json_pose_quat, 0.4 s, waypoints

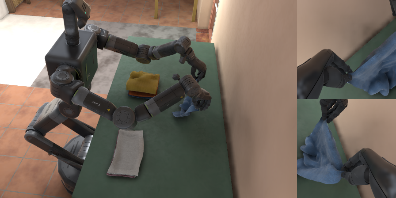R 655 -116 984, 0 0 -100, 70 71 0, 0, tips 16 43 124, 22 55 127, 5 41 121, -13 47 121, -28 49 109. L 653 90 984, 0 0 -100, -99 13 0, 0, tips 15 -39 125, 22 -52 126, 3 -49 126, -12 -47 122, -28 -49 110. Base. Camera 513 -1055 1878, -8 73 -68, 99 13 2
{"right": {"position": [0.655, -0.116, 0.984], "rotation": [0.002, 0.381, 0.925, 0.001], "gripper": 0.000, "thumb": [0.016, 0.043, 0.124], "index": [0.022, 0.055, 0.127], "middle": [0.005, 0.041, 0.121], "ring": [-0.013, 0.047, 0.121], "little": [-0.028, 0.049, 0.109]}, "left": {"position": [0.653, 0.090, 0.984], "rotation": [0.003, 0.658, -0.753, 0.000], "gripper": 0.000, "thumb": [0.015, -0.039, 0.125], "index": [0.022, -0.052, 0.126], "middle": [0.003, -0.049, 0.126], "ring": [-0.012, -0.047, 0.122], "little": [-0.028, -0.049, 0.110]}, "base": [0.000, 0.000, 0.000]}

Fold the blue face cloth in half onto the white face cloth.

{"right": {"position": [0.629, -0.117, 1.020], "rotation": [0.000, 0.379, 0.925, -0.001], "thumb": [0.022, 0.087, 0.095], "index": [0.018, 0.025, 0.111], "middle": [0.005, 0.037, 0.119]}, "left": {"position": [0.628, 0.089, 1.020], "rotation": [0.000, 0.657, -0.753, 0.001], "thumb": [0.022, -0.086, 0.095], "index": [0.018, -0.023, 0.111], "middle": [0.006, -0.034, 0.117]}}
